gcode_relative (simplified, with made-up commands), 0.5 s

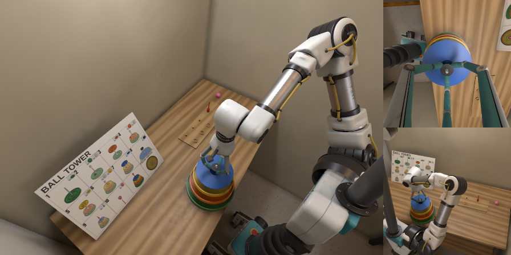R 376 108 191, 0 0 -100, 94 -33 0, 29, tips 0 -20 199, 16 10 199, -20 12 199. Base. Camera 191 452 862, 45 -47 -76, -68 -73 5

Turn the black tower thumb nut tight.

G91 G1 X0.3 Y0.2 Z0.0 A0.0 B0.2 C-29.0 S13.7
